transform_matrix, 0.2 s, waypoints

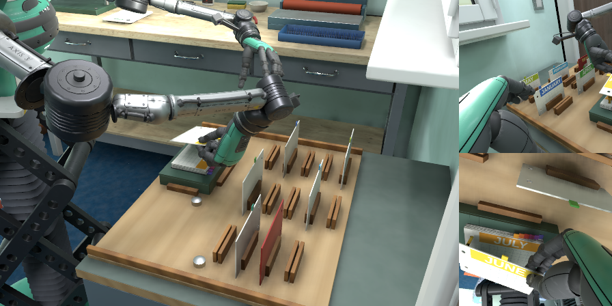R 437 -152 112, -72 65 -23, 2 -31 -95, 0, tips 14 43 124, 23 54 125, 5 55 125, -10 43 55, -22 41 51. L 573 129 137, -14 -61 -78, -55 71 -45, 96, tips 15 12 123, 21 -106 124, 4 -106 125, -13 -107 122, -28 -104 102. Base. Camera 446 -974 580, 5 86 -52, 100 -6 0
right matrix: 0.691 0.022 -0.723 0.437 0.692 -0.308 0.653 -0.152 -0.208 -0.951 -0.228 0.112; gripper: 0.000; thumb: 0.014 0.043 0.124; index: 0.023 0.054 0.125; middle: 0.005 0.055 0.125; ring: -0.010 0.043 0.055; little: -0.022 0.041 0.051
left matrix: -0.825 -0.546 -0.142 0.573 -0.363 0.706 -0.608 0.129 0.433 -0.450 -0.781 0.137; gripper: 0.096; thumb: 0.015 0.012 0.123; index: 0.021 -0.106 0.124; middle: 0.004 -0.106 0.125; ring: -0.013 -0.107 0.122; little: -0.028 -0.104 0.102
base: 0.000 0.000 0.000

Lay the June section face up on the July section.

right matrix: 0.691 0.023 -0.722 0.437 0.692 -0.309 0.653 -0.153 -0.208 -0.951 -0.230 0.107; thumb: 0.016 0.063 0.115; index: 0.022 0.044 0.121; middle: 0.005 0.045 0.120; little: -0.022 0.041 0.050
left matrix: -0.826 -0.546 -0.142 0.573 -0.363 0.706 -0.608 0.129 0.432 -0.451 -0.781 0.137
